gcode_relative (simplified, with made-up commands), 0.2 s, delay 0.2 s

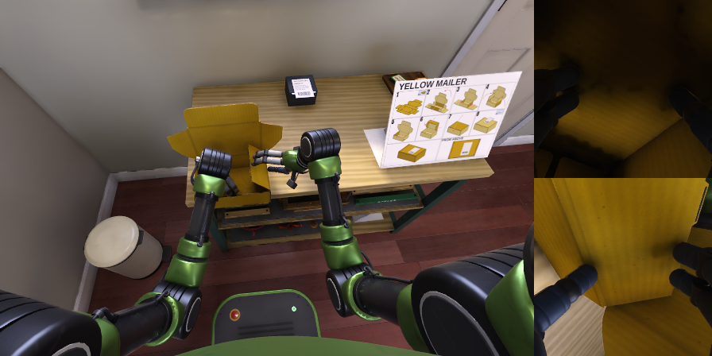R 529 -42 112, 32 76 -57, -3 61 79, 57, tips 0 -29 144, 12 46 146, -12 45 147. L 531 99 21, 6 -14 -99, 85 52 -2, 70, tips 0 46 146, 12 -41 147, -12 -43 147. Base. Head -5 59. Camera 92 -8 760, 52 -4 -86, -9 -100 0

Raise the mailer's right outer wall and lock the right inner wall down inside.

T1 G91 G1 X4.1 Y-9.6 Z28.0 A3.8 B-1.0 C-0.3 S96.9
T1 M100 (thumb) 0.0 6.8 1.9
T1 M100 (index) 0.0 -9.0 0.4
T1 M100 (middle) 0.0 -6.6 0.0
T2 G91 G1 X3.0 Y0.5 Z7.9 A0.0 B0.0 C0.0 S68.4
